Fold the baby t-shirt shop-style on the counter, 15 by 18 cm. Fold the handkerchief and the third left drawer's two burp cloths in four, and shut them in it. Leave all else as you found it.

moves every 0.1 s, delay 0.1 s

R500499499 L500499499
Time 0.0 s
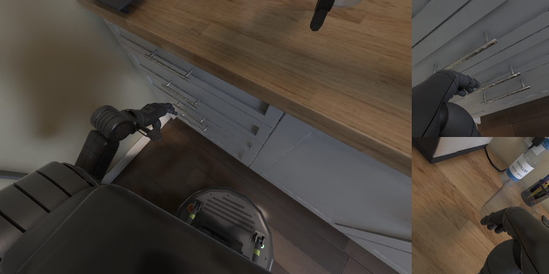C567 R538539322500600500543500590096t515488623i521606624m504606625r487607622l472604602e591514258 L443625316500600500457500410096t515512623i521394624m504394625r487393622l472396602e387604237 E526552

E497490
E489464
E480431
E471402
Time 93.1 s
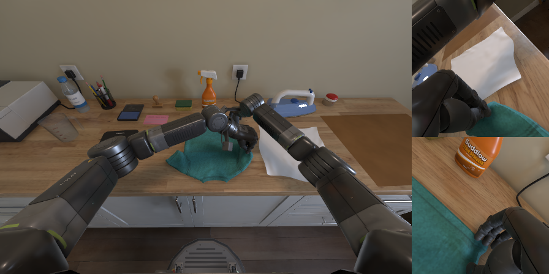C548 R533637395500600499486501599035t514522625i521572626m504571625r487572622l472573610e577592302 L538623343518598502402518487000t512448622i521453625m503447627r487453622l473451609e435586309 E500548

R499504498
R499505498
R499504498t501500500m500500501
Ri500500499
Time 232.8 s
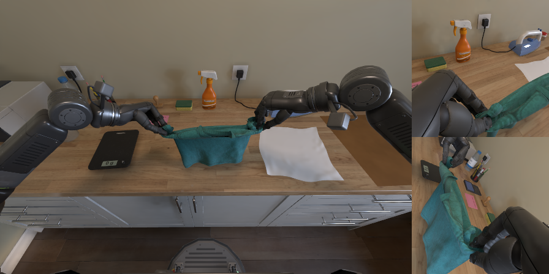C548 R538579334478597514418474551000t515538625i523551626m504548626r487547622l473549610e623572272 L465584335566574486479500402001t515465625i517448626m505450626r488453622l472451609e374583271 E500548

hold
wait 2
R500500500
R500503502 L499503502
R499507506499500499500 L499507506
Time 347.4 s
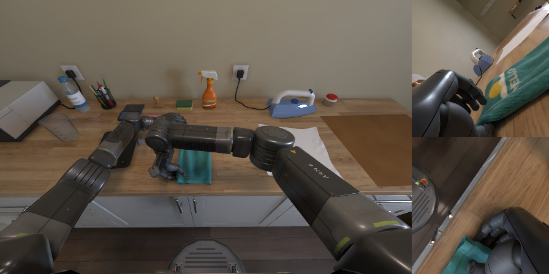C548 R471635322558582500418558503027t515526625i521568626m504568625r487568622l473570609e540578311 L468635384557578526420560494027t515474624i521432625m504432625r488432622l472430610e415597298 E500548

Rt500501500 Li500501500
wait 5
R498498499 L498498498
R494497499 L494497498
R490496498 L489495498
R487494498501500501500 L487492498e491493501
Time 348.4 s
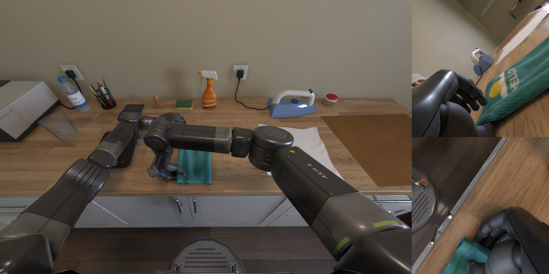C548 R469635322558582500418558503026t515526624i521568626m504568625r487568622l473570609e537578311 L466635384557578526420560494026t515474624i521433625m504432625r488432622l472430610e414597298 E500548

R486490499501500503500 L486489498500500502500e487492500
R486487500501500505500 L486486498499500505500
R489485499500500506500 L490484497498500507500
R493483498500500507500e503490504 L493483497497499507500
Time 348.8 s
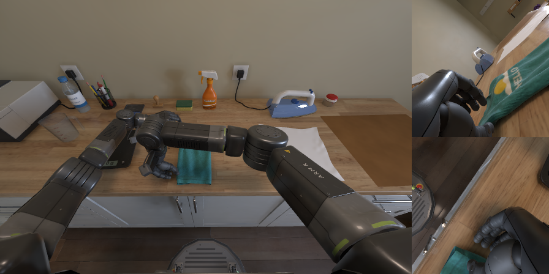C548 R464631322554584500416554504026t515526624i521568626m504568625r487568622l473570609e535576311 L460631383554581525418557493026t515474624i521433625m504433625r488432622l472430610e408594297 E500548

R497484499500500508500e509488506 L497484497497499507500
R499486499500500508500e511488506 L499485497498500507500
R500487499500500508500e512491505 L501487497498500508500
R501487500500500507500e512492504 L501488497498499508500
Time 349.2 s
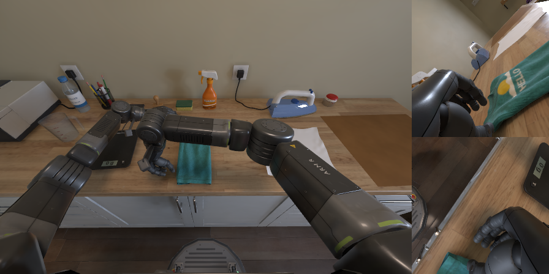C548 R461626322545589500411545504026t515526624i521568626m504568625r487568622l473570609e539572313 L458625383545586523413548491026t515474624i521433625m504433625r488432622l472430610e404590297 E500548

R502488499500500507500e512492504 L501489497498499507500
R502490499500500506500e511493503 L501490497498499506500
R501492499500500505500e509496502 L501492497498500505500
R501495499500500504500 L501494498499500504500
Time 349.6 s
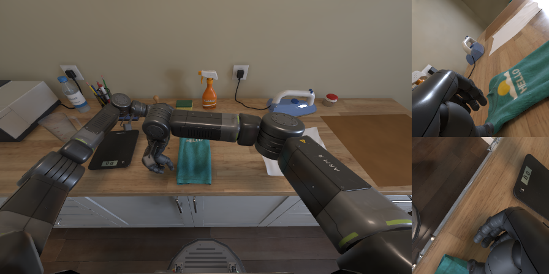C548 R461622323537593501407537504026t515526624i521568626m504568625r487568622l473570609e544569315 L458622382536591521409539488026t515474624i521433625m504433625r488432622l472430610e401587298 E500548

R501497499 L501497498
hold
hold
hold
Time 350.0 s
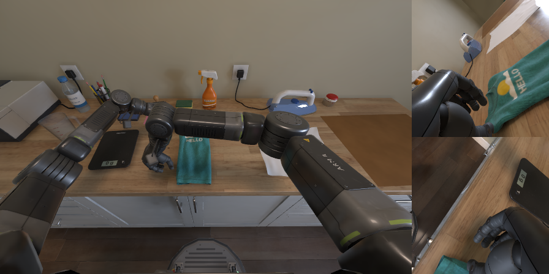C548 R461621323534594501406534504026t515526624i521568626m504568625r487568622l473570609e544569315 L458621382534592520408537488026t515474624i521433625m504433625r488432622l472430610e401586298 E500548

R508497500500502501500t500495500i500505500m500505500r500505500l500505500 L500497496499499501500t500505500i500495500m500495500r500495500l501495500
R515495501500504503500 L499496493498497502500
R524493502500506505500 L498495489496494502500
R530492502500508506500 L497495485495492503500
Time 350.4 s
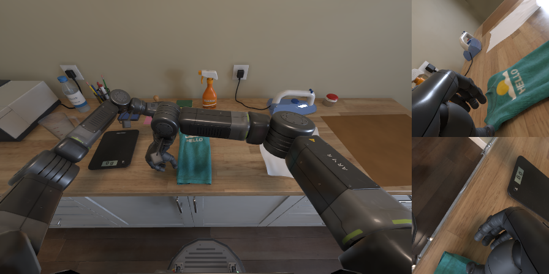C548 R466620323531595499405531508035t515522625i521572626m504572625r487572622l473574609e552570315 L457620379532593519408535483036t515478624i521428625m504428625r488427622l473425610e398586296 E500548

R535491504501510507500 L496494482494491504500
R538491506501512508500 L495494481494490505500
R538493507501512509500 L496494480493490505500
R538494507500512509500 L497495480493490505500
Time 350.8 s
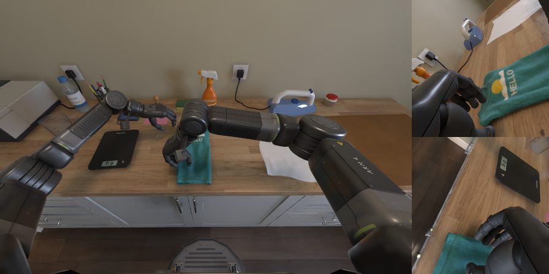C548 R478617325521598497405522521036t515522624i521573626m504573625r487572622l473574609e565571314 L454619373524596515409528470036t515479624i521428625m504428625r488427622l473425610e391585291 E500548

R537496508501512507500e544502486 L498495479493490505500
R535498508501513505500 L499496479494489505500
R534500509502514504500 L500497478494489505500
R533500510502514504500 L501499478495489504500
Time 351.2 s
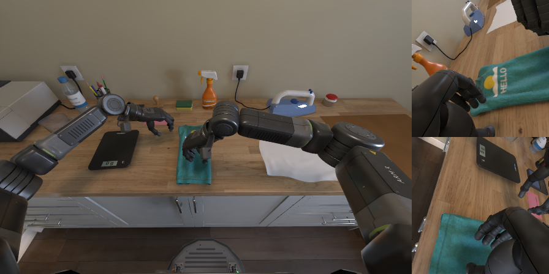C548 R493616329510599495409511540036t515522624i521573626m504573625r487572622l473574609e587574307 L453618364515599508413517453036t515479624i521428625m504428625r488427622l473425610e383581285 E500548

R533500511502514503500 L502499477496488504500
R533500512502514503500 L503499476496488505500
R532500513502514503500 L503499476496488505500e489491491
R530501513502513503500 L502499476496488505500
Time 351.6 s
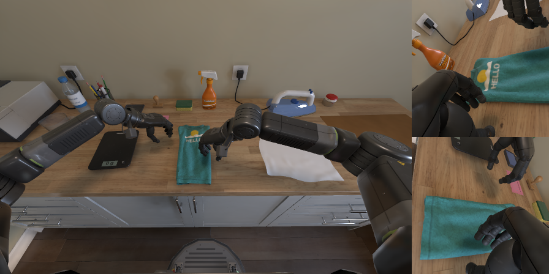C548 R506617334505600497419506558036t515522624i521573626m504573625r487572622l473574609e598575300 L453618355507600505422509439036t515479624i521428625m504428625r488427622l473425610e378578281 E500548

R527502513502513503500 L502499477496489504500
R524502513502512503500 L503499479497490504500
R519502510502509502500 L502500483497492503500
R513501507502506501500 L502500487498494502500
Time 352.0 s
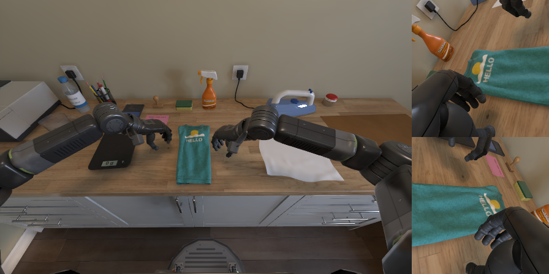C548 R515618340500600499429501570036t515522624i521573626m504573625r487572622l473574609e605575294 L453618347501600501431502428036t515479624i521428625m504428625r488427622l473425610e376576279 E500548

R507500503
R503500501500502500500
L500499499
R500499499500500500500
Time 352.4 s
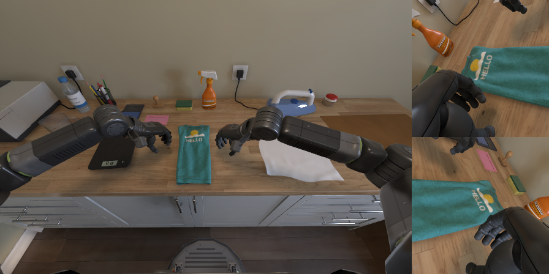C548 R517618341500600500431500573036t515522624i521573626m504573625r487572622l473574609e606575293 L453618345501600500433500426036t515479624i521428625m504428625r488427622l473425610e376576279 E500548

hold
hold
R498499500500501501500 L503499499500499500500
R495499503499503502500 L504499500499497499500
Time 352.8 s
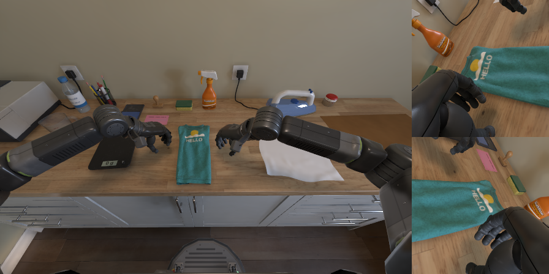C548 R517618341500600500431500573036t515522624i521573626m504573625r487572622l473574609e606576293 L454618345501600500433501426036t515479624i521428625m504428625r488427622l473425610e376576279 E500548

R492500505499505503500 L507500502499496497500
R490500507499506504500e492502506 L508501504499495496500
R489501508499507504500 L510502504498494496500
R488502509498508505500 L511502504498492495500
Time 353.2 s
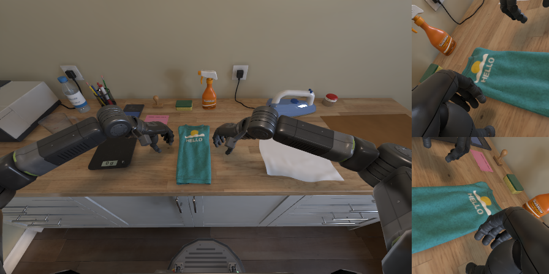C548 R513618344495600498437498578036t515522624i521573626m504573625r487572622l473574609e603577295 L457619347505600498438502421036t515479624i521428625m504428625r488427622l473425610e378578280 E500548

R486504508498508505500 L512503505498492495500
R486504508499508505500 L513504505499492495500
R486505507499508506500 L513505505498492495500
R487506507498508506500 L513506504498493495500
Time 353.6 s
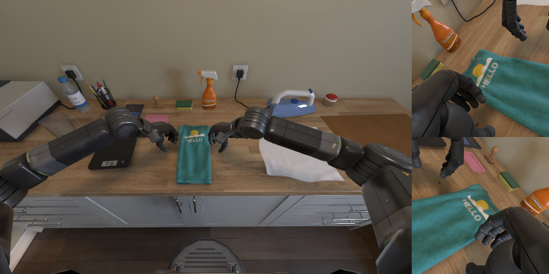C548 R507620348487599496447496585036t515522624i521573626m504573625r487572622l473574609e598580297 L462621349513599496448504415036t515479624i521428625m504428625r488427622l473425610e381581282 E500548

R486507507498508505500 L513507504498493495500
R486508507499508505500 L513508504499493495500
R485511506499506504500 L514510505499494496500
R485513506500504503500 L515513505
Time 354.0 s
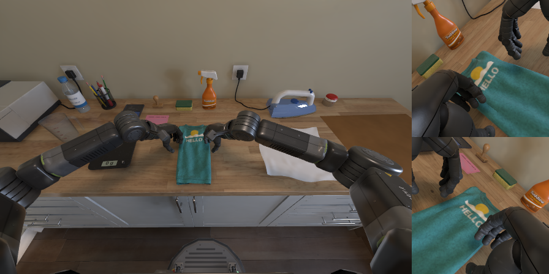C548 R500624351480598496456495590036t515522624i521573626m504573625r487572622l473574609e593585298 L468625351520598495456505410036t515479624i521428625m504428625r488427622l473425610e384585284 E500548

R487515504500502501500 L514515504500499499500
R490516502 L511517502
R494515500 L506515500
R497512499 L503510499
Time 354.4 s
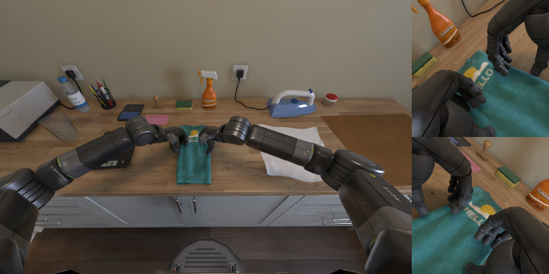C548 R496631352479598496458495590036t515522624i521573626m504573625r487572622l473574609e589589299 L472631352521598495457505410036t515479624i521428625m504428625r488427622l473425610e388589285 E500548

R500506499 L501505499
hold
hold
hold
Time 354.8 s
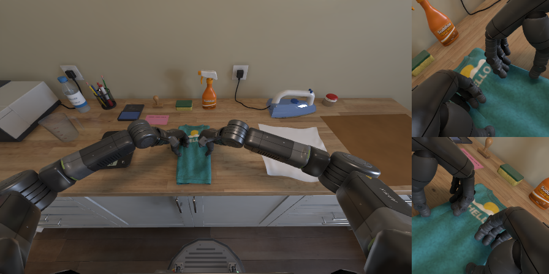C548 R496633352479598496458495590036t515522624i521573626m504573625r487572622l473574609e588590299 L472633352521598495457505410036t515479624i521428625m504428625r488427622l473425610e388590285 E500548

R500502499 L501501499
R500507499 L501507499
R500512499 L501512499
R501514499 L500513499
R501511499 L500510498
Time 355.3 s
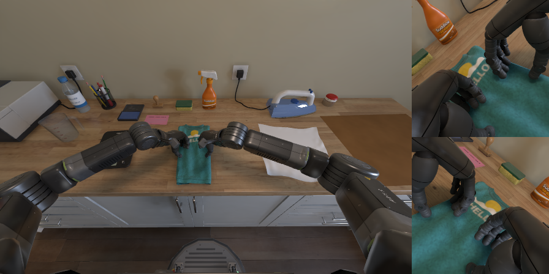C548 R496636352479598496458495590036t515522624i521573626m504573625r487572622l473574609e588592298 L472636353521598495457505410036t515479624i521428625m504428625r488427622l473425610e389592285 E500548

R500507499 L501507498
R500505498 L501505498
R500504498
Rr500501500 L500504499
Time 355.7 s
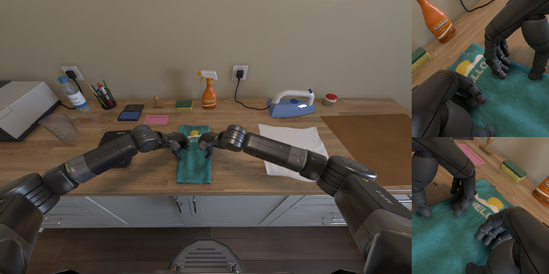C548 R495638353479598496458494590036t515522624i521573626m504572625r487572622l473574609e587593298 L472638353521598496457506410036t515478624i521428625m504428625r488427621l473425610e389593285 E500548

R501503499 L500503499
hold
Rr501501500 Lm500500501
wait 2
Rt500505500i500494499m500496500r500495500l500494500 Lt500496500i500504500m500505500r500505500l500503500
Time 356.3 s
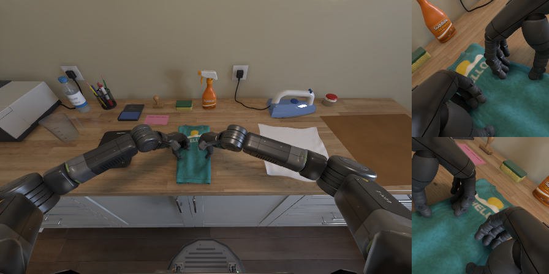C548 R495638353479598496458494590036t515522624i521573626m504572625r488573622l473574609e588593298 L472638353521598496457505410036t515479624i521428625m504428625r488427621l473425610e389592285 E500548

Ri500494500
Ri500494500m500496500r499495500 L500503499t500496500i500504500m500505500r500505500l500503500
Rt500504500i500495500m500496500r499495500l500495500 Lt500496500i500504500m500505500r500505500l500504500
Rt500504500i500494500m500496501r500495500l500495500 Li500504500m500505500l500504500
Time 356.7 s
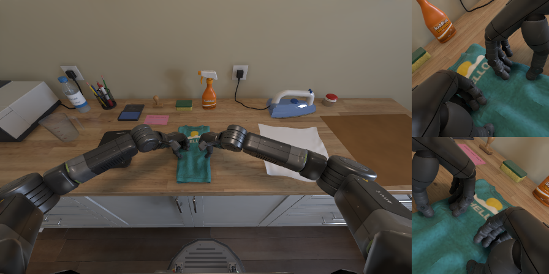C548 R495638353479598496457494590026t516526624i521565626m504568625r487567622l473568609e588593298 L472638353521598496457505410027t516475624i521432625m504434625r488433621l473429610e389593285 E500548

Rt499504500i500495500m500496501r500495500 Lt499496500i500504500m500505500r500505500l500504500
Rt499505500i500495500m500496500r500495500l500496500 Lt499496500i500504500m500505500r500505500l500505500
Ri500494500m500495500r500495500l500496500 Lt499496500i500504500m500504500l500505500
Rt500505500i500494500m500495500r500495500l500496500 Lt499496500i500504500m500504500r500505500l500506500
